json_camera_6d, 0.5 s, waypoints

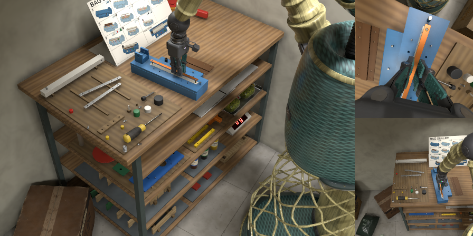R 5 -201 1902, 0 71 70, -56 58 -59, 11. Base. Camera 1276, 0 -71 -70
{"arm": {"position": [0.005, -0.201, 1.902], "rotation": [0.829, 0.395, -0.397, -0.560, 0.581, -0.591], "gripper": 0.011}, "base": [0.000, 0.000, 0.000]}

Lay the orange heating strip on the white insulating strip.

{"arm": {"position": [0.003, -0.199, 1.904], "rotation": [0.830, 0.392, -0.396, -0.557, 0.581, -0.593], "gripper": 0.007}, "base": [0.000, 0.000, 0.001]}
